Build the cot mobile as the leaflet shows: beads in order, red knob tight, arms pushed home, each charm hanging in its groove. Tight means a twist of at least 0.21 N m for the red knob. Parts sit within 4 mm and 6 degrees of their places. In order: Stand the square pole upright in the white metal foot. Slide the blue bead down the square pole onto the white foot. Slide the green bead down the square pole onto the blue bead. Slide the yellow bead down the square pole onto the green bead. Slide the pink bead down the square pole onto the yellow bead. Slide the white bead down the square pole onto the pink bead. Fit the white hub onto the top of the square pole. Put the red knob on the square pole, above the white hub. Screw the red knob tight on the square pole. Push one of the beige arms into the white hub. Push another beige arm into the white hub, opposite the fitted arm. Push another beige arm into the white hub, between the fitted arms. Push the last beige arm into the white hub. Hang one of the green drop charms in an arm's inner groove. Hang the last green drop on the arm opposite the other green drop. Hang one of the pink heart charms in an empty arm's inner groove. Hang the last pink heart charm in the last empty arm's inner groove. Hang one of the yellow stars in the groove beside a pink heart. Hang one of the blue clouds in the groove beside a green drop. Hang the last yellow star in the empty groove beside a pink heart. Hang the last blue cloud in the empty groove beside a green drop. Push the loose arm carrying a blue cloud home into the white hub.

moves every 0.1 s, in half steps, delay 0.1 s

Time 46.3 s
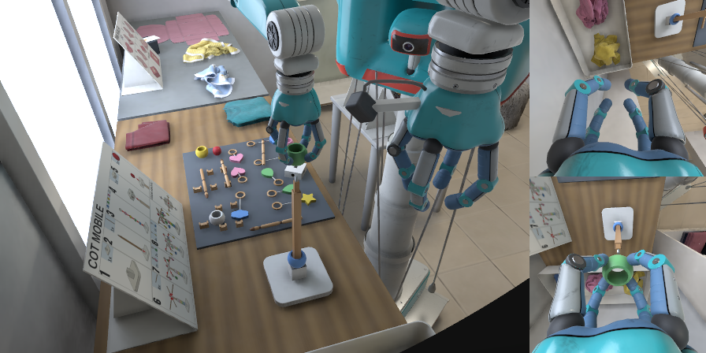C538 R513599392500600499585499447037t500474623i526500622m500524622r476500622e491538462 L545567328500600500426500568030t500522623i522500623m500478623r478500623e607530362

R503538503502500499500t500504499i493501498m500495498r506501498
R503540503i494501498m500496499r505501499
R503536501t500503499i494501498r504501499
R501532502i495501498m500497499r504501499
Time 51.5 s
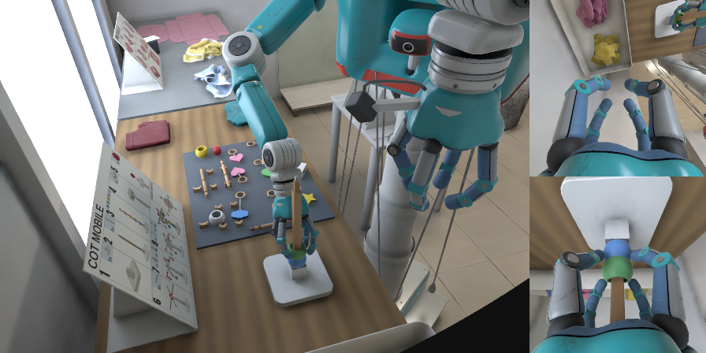C538 R513665393513585449582462457052t500467623i533500623m500533623r467500623e485587482 L545567328500600500426500568030t500522623i522500623m500478623r478500623e607530362

R495468527
R492452543e467492545
R487442555502500499500e463500565
R475450568504502499500e463492570
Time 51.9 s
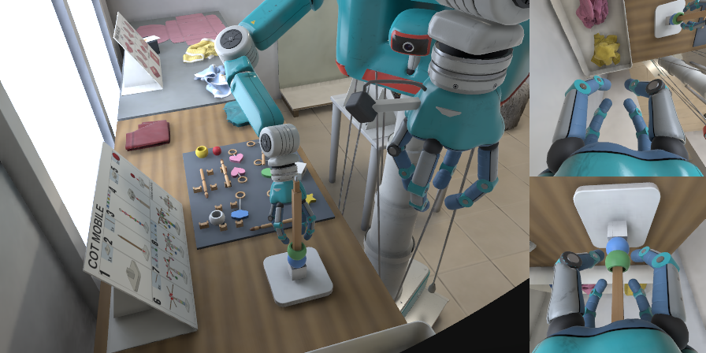C538 R511657399512585449582462457053t500467623i533500623m500533623r467500623e480585488 L545567328500600500426500568030t500522623i522500623m500478623r478500623e607530362

R461466577506504500500
R449484585510506499500
R443498593512508498500
R439506599515510499500e472470577
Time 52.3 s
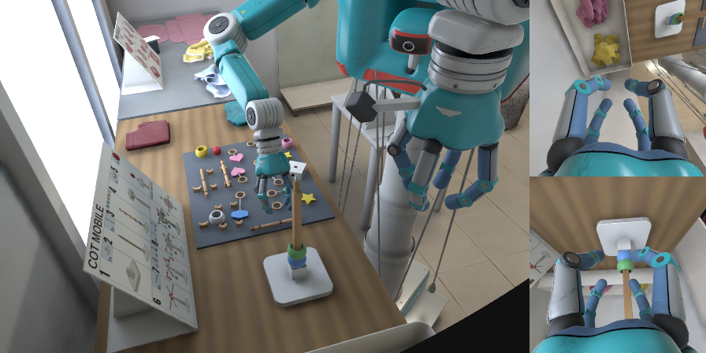C538 R501651417511588453580464452053t500467623i533500623m500533623r467500623e472582504 L545567328500600500426500568030t500522623i522500623m500478623r478500623e607530361

R439508601515510501500e477466574
R439508601513508502500e481466574
R439510601513508500500e487468574
R439510601515510499500e492466570
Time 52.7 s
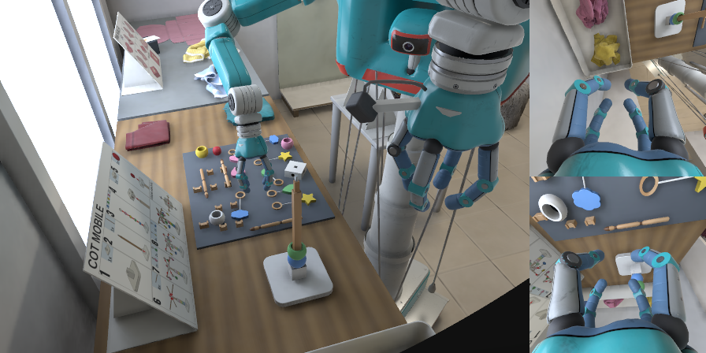C538 R487654439507592462577470443053t500467623i533500623m500533623r467500623e466575522 L545567328500600500426500568030t500522623i522500623m500478623r478500623e607530362

R438508602515510499500e495462567
R438508602513510500500e499462566
R439510601513510502500
R440510603515510501500
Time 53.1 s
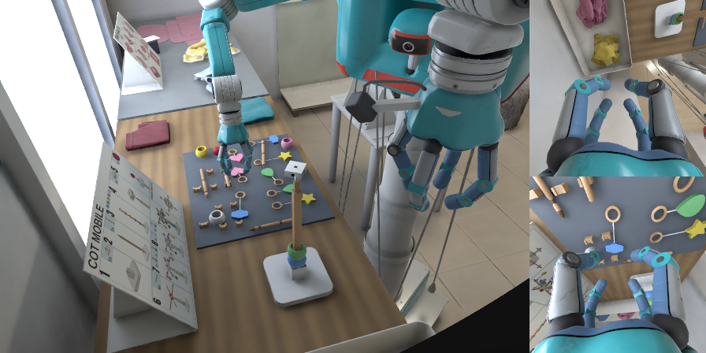C538 R474657462505596471572476434053t500467623i533500623m500533623r467500623e466567537 L545567328500600500426500568030t500522623i522500623m500478623r478500623e607530362

R438508602515508499500
R439508601513508500500
R439508601513510502500
R438510602515510501500
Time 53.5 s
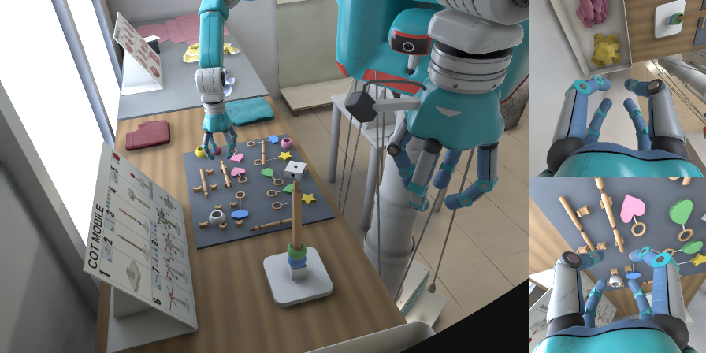C538 R460659485503598481567484428053t500467623i533500623m500533623r467500623e468561549 L545567328500600500426500568030t500522623i522500623m500478623r478500623e607530362

R438510602515510501500e509482526
R438514602513510502500e506486519
R441520599513510502500
R448526588513508500500
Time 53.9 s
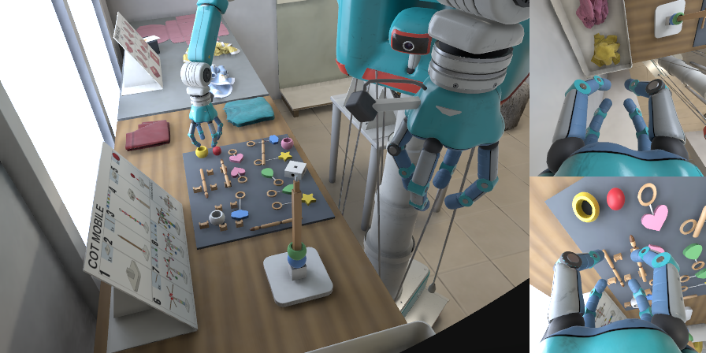C538 R446663507501600492561493421053t500467623i533500623m500533623r467500623e470557555 L545567328500600500426500568030t500522623i522500623m500478623r478500623e607530361

R457528572511508501500
R471528550507506502500
R481522532505504502500
R493510515
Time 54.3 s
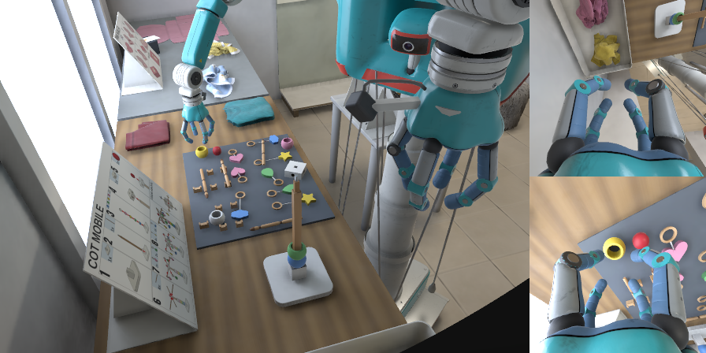C538 R437670521501600498557498418053t500467623i533500623m500533623r467500623e470560556 L545567328500600500426500568030t500522623i522500623m500478623r478500623e607530361

hold
R500498500
hold
R500500500
R501514502
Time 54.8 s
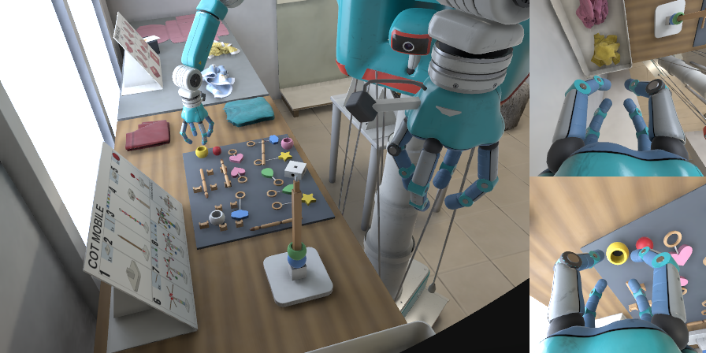C538 R437671522501600499557499418053t500467623i533500623m500533623r467500623e470562555 L545567328500600500426500568030t500522623i522500623m500478623r478500623e607530361

R503532501
R502544499
R500548500
R500542500
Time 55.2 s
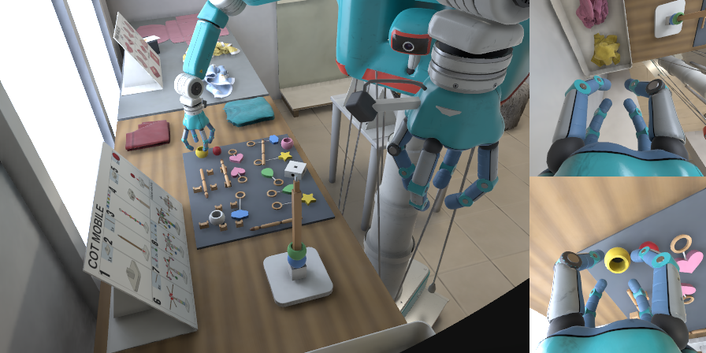C538 R437679522501600499557499418053t500467623i533500623m500533623r467500623e470567553 L545567328500600500426500568030t500522623i522500623m500478623r478500623e607530361

R503530501
R501514502
hold
hold
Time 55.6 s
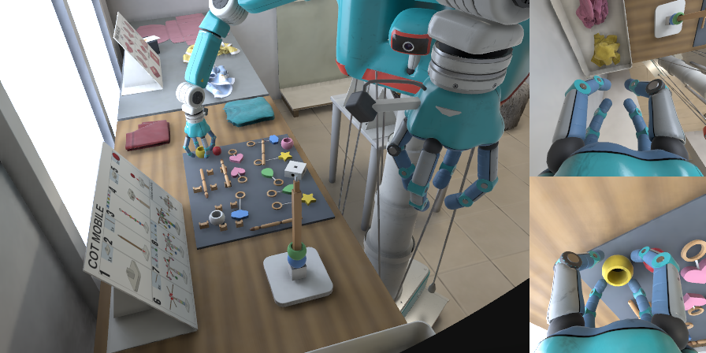C538 R437685522501600499556499417053t500467623i533500623m500533623r467500623e471573550 L545567328500600500426500568030t500522623i522500623m500478623r478500623e607530361

hold
hold
hold
R500496500
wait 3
Rt500509500i492500500m500491500r508500500
Rt500502499i497500499m500497499r503500499
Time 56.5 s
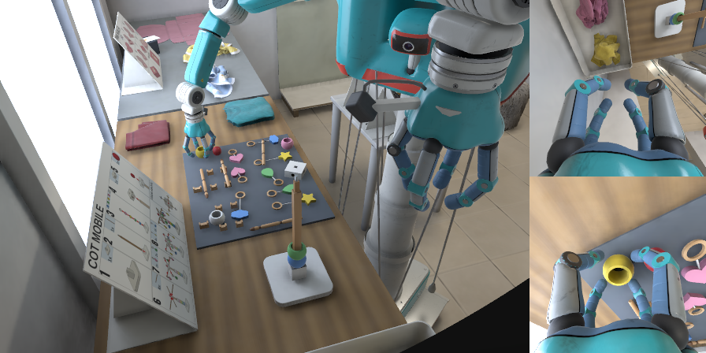C538 R436684522501600499557499418052t500467623i533500623m500533623r467500623e471573550 L545567328500600500426500568030t500522623i522500623m500478623r478500623e607530361

Rt500506498i491500498m500491498r508500498
Rt500505500i495500500m500495500r505500500
Rt500503501i497500501r503500501
Rt500499500i499500500m500499500r500500501
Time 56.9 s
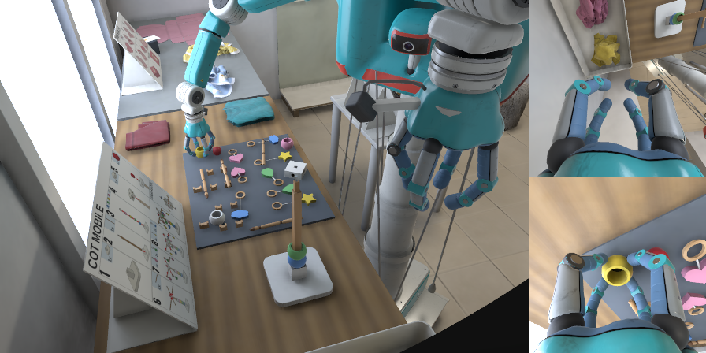C538 R436684522501600499557499418040t500473623i526500623m500526623r473500623e471573550 L545567328500600500426500568030t500522623i522500623m500478623r478500623e607530362

Rt500502498i494500497m500494497r506500497
Rt500507497i489500495m500489495r511500495
Rt500508497i488500495m500488495r512500495
Ri489500496m500490496r511500496
